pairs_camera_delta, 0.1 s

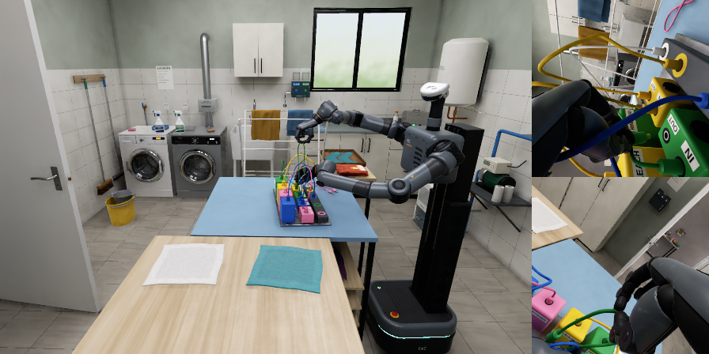R 188 -176 1621, -16 93 33, -98 -11 -16, 0, tips 18 36 108, 24 51 109, 6 45 63, -14 43 56. L 186 26 1704, -68 60 41, 1 57 -82, 0, tips 16 -37 124, 23 -47 124, 6 -50 125, -13 -47 121. Base. Camera 736, 0 -94 -34

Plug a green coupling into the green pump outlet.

R: position x=+0 y=+0 z=+0 grip=+1 thumb thumb_x=+1 thumb_y=+12 thumb_z=-6 index index_x=-1 index_y=-12 index_z=-8 middle middle_x=+0 middle_y=+0 middle_z=+0 ring ring_x=+0 ring_y=+0 ring_z=+0 | L: thumb thumb_x=+3 thumb_y=-18 thumb_z=-6 index index_x=-1 index_y=+6 index_z=-3 middle middle_x=+0 middle_y=+6 middle_z=-3 ring ring_x=+0 ring_y=+0 ring_z=+0
